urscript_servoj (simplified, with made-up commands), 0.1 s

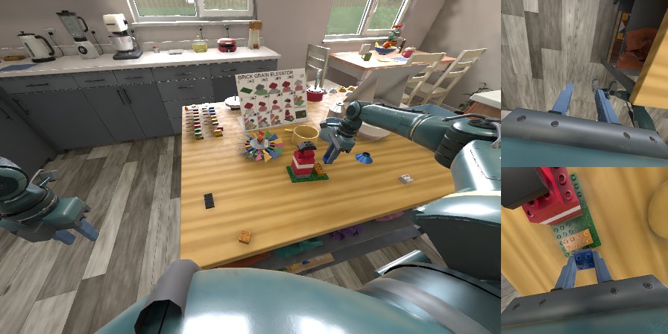R joints 78 64 -92 57 103 -74 -77, 502 -518 874, 6 16 -98, 93 -37 0, 30. L joints 105 62 -117 112 91 -76 38, 417 295 930, 0 1 -100, -17 -99 -1, 41. Torso joints 406. Base. Head -20 44. Camera 107 -28 1338, 68 -25 -69, -34 -94 0
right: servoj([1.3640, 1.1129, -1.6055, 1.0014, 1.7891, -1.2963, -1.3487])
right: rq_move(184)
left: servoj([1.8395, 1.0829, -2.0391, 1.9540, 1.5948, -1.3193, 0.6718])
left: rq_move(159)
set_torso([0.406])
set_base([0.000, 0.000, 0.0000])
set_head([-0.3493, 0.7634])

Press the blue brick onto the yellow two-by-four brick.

right: servoj([1.3506, 1.0684, -1.5958, 0.9921, 1.7835, -1.2924, -1.4182])
right: rq_move(252)
left: servoj([1.8399, 1.0836, -2.0390, 1.9548, 1.5946, -1.3193, 0.6721])
set_base([0.000, 0.000, -0.0001])
